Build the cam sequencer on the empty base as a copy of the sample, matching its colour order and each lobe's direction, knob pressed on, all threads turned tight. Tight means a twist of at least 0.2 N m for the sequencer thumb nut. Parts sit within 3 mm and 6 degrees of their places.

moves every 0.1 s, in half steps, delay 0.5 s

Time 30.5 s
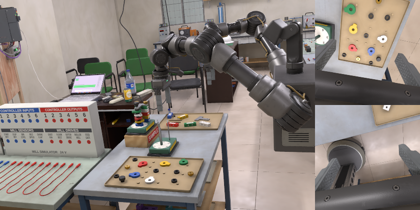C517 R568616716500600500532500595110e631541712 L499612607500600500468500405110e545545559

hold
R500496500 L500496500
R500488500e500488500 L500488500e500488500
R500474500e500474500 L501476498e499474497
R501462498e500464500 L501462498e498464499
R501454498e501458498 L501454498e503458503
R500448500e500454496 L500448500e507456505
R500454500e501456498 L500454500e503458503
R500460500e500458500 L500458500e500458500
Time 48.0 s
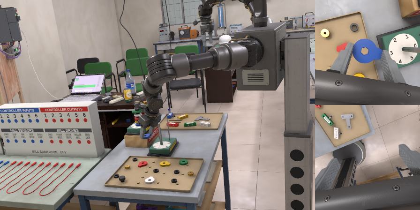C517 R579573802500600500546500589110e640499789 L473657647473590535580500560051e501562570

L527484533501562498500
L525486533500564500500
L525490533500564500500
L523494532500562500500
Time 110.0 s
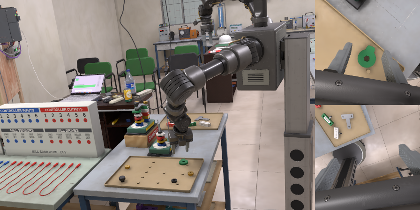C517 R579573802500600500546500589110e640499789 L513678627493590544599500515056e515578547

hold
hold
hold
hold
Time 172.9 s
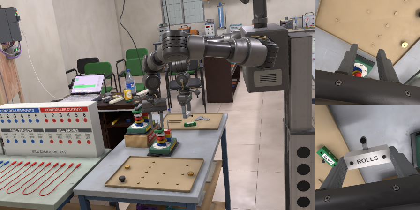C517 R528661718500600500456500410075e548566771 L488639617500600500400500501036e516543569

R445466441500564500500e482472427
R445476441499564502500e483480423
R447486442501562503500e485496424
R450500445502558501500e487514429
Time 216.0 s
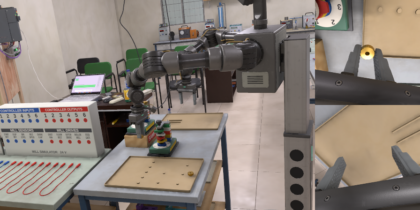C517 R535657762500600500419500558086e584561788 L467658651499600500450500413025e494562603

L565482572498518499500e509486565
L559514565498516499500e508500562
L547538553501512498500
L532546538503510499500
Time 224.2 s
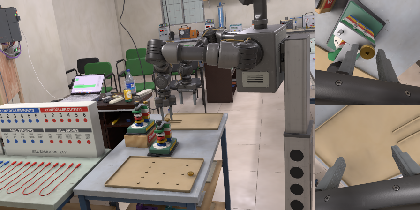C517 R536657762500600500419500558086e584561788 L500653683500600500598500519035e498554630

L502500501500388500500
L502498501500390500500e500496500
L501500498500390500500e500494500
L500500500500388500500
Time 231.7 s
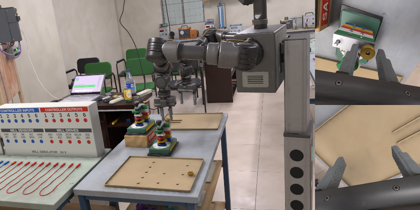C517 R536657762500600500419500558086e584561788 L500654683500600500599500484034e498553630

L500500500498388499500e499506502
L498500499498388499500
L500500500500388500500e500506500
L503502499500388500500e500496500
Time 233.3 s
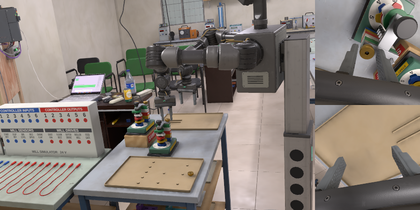C517 R536657762500600500419500558086e584561788 L500654683500600500400500498034e497560628

L502498501500500500475
hold
L500500500
hold
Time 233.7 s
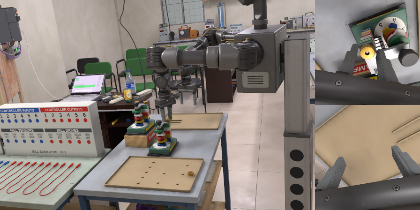C517 R536657762500600500419500558086e584561788 L500654683500600500425500434034e497561627

hold
hold
hold
hold
hold
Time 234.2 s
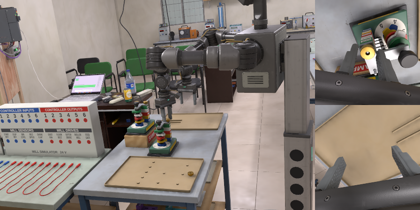C517 R536657762500600500419500558086e584561788 L500654683500600500425500433034e497561627

hold
L501500498500546500500
L501500498499592502500
L501500498499610502500e503478508
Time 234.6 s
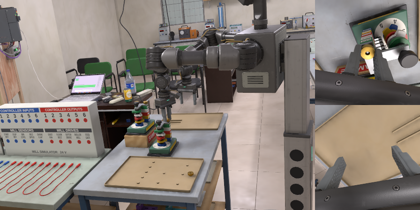C517 R536657762500600500419500558086e584561788 L500654683500600500425500433023e497561627

L501500498500612500500
L501500498500612500500e505472509
L500500500500612500500
L500500500499612502500
L498500499500610500500
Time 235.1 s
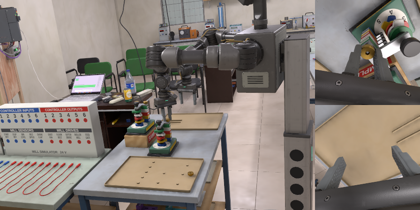C517 R536657762500600500419500558086e584561788 L500654683500600500402500481023e497559628

L498500499500610500500e507474509
L498500499500610500500
L498500499501612503500
L498500499501612503500e503490503
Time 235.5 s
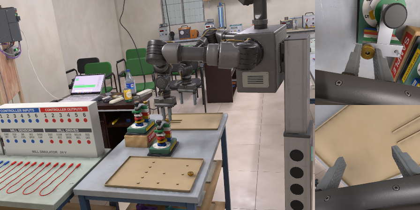C517 R536657762500600500419500558086e584561788 L500654683500600500420500560023e498554630

L498500499500612500500
L498500499500610500500e501496503
L498500499500610500500e500498500
L498500499500612500500e499502497
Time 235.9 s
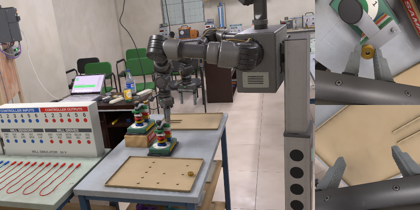C517 R536657762500600500419500558086e584561788 L500654683500600500490500600023e500549632

L499500502500612500500e499502497
L499500502500610500500e499500497
L499500502500612500500e500498500
L499500502500610500500
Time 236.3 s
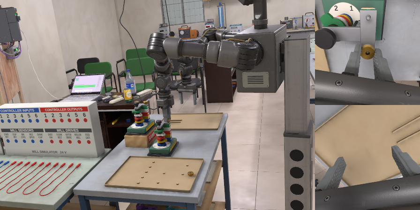C517 R536657762500600500419500558086e584561788 L500654683500600500567500574023e500548633

L500500500500610500500e499500497
L500500500500612500500
L500500500500612500500e499502497
L500500500500612500500
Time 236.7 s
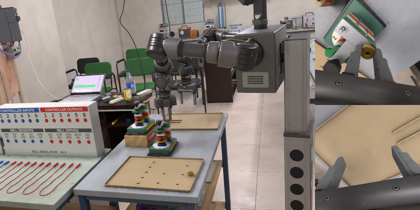C517 R536657762500600500419500558086e584561788 L500654683500600500600500500023e500548633

L500500500500612500500
L500500500500606500500
L500500500500564500500
hold
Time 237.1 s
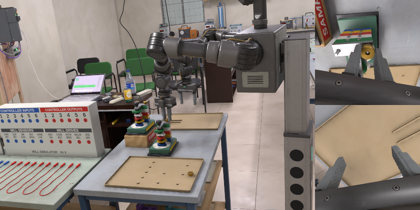C517 R536658762500600500419500558086e584561788 L500654683500600500567500426023e500548633

L500500500500504500500
hold
hold
L500500500500498500511
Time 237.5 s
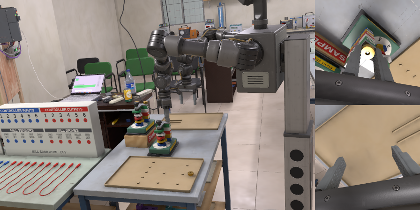C517 R536657762500600500419500558086e584561788 L500654683500600500505500400023e501545635

hold
L500500500500500500500
hold
L502500501500492500500
L502500501500454500500
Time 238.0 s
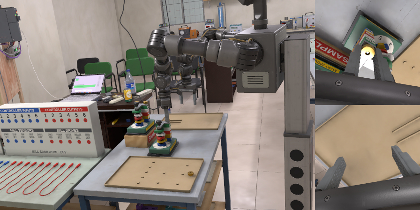C517 R536657762500600500419500558086e584561788 L500654683500600500503500400023e501545635

L501498498500412500500
L499498497500394500500
L500500500500388500500
L500500500500390500500
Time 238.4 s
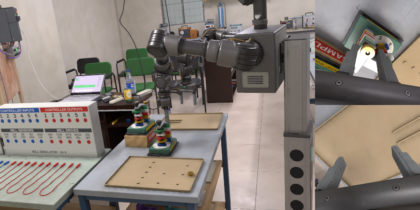C517 R536657762500600500419500558086e584561788 L500654683500600500504500400034e501545635

L500500500500390500500e493522491
L500500500500388500500
L501502498500390500500
L501500498500388500500
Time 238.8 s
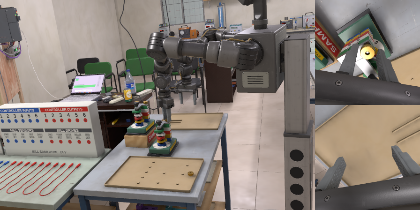C517 R536657762500600500419500558086e584561788 L500654683500600500563500422034e499550632

L500500500500388500500e498514495
L500500500500390500500
L502500501500390500500
L502500501500388500500
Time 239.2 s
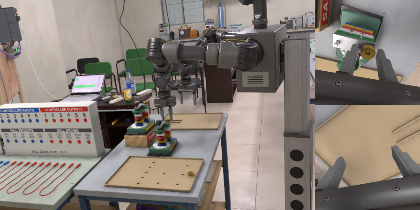C517 R536657762500600500419500558086e584561788 L500654683500600500600500494034e498555630

L500500500500390500500e500502500
L498500499500390500500
L500498500500390500500e502498505
L501500498500388500500e501496503
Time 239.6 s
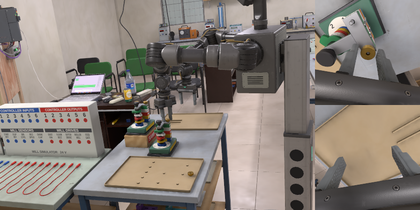C517 R536657762500600500419500558086e584561788 L500654683500600500571500570034e497559628

L502500501500390500500
L501502498500390500500e501502503
L500500500500388500500
L499498502500388500500e502496505
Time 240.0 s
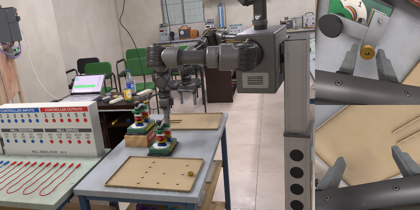C517 R536657762500600500419500558086e584561788 L500654683500600500497500600034e497560628

L500500500501388498500e500494500
L500498500500388500500e501498503
L501500498500396500500e500496500
L503500499500436500500
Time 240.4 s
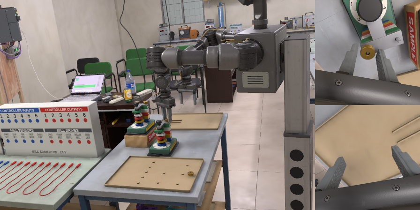C517 R536657762500600500419500558086e584561788 L500654683499600500424499565034e497561628

L500498500
hold
L500500500500500500475
hold
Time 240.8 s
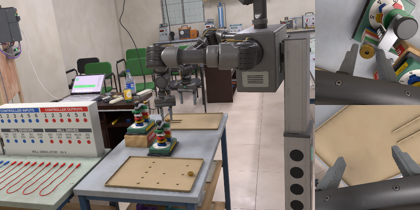C517 R536658762500600500419500558086e584561788 L500654683500600500401500487034e497560628

hold
hold
hold
hold
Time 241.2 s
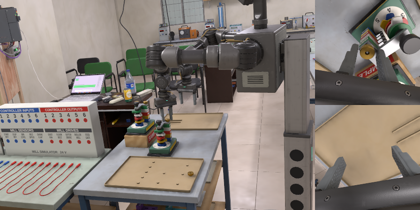C517 R536657762500600500419500558086e584561788 L500654683500600500405500469034e497560628

hold
hold
L499500497
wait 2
L499502497500544500500
L499502497500586500500e504478506
L499502497500602500500
L499502497500602500500
L499502497500606500500
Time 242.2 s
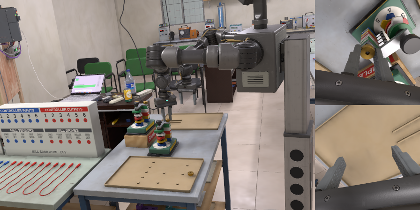C517 R536657762500600500419500558086e584561788 L500654683500600500405500469024e497560628

L499502497500604500500e506476511
L499502497499606502500
L499502497499604502500
L498502499499602502500
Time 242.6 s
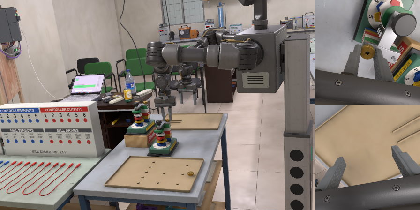C517 R536657762500600500419500558086e584561788 L500654683500600500407500537024e498556629

L498502499499604502500
L498502499500606500500e503492508
L498502499500602500500
L498502499500604500500e501498503
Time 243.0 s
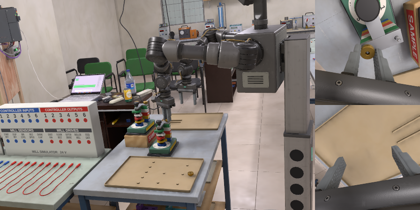C517 R536657762500600500419500558086e584561788 L500654683500600500459500591024e499551631

L498502499499604502500e500502500
L498502499499602502500
L498502499500602500500e500500500
L498502499500604500500
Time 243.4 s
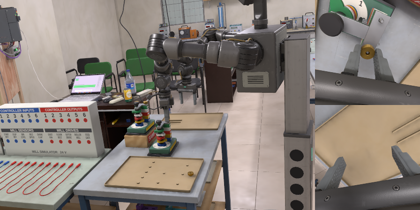C517 R536657762500600500419500558086e584561788 L500654683500600500534500594024e500548633

L498502499500604500500e499502497
L498502499500602500500
L498502499500600500500e497508497
L500502500500604500500
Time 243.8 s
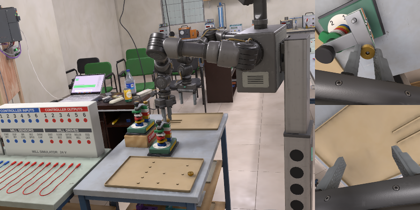C517 R536657762500600500419500558086e584561788 L500654683500600500590500543024e500548633

L500502500500604500500e499500497
L500502500500602500500e499500497
L500502500500602500500
L500502500500604500500
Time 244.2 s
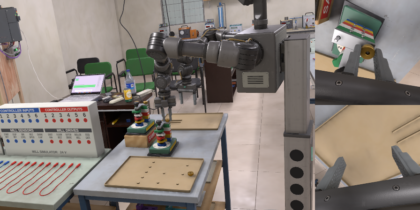C517 R536657762500600500419500558086e584561788 L500654683500600500595500469024e500548633

L500502500500596500500
L500502500500562500500
L501502498500522500500
hold
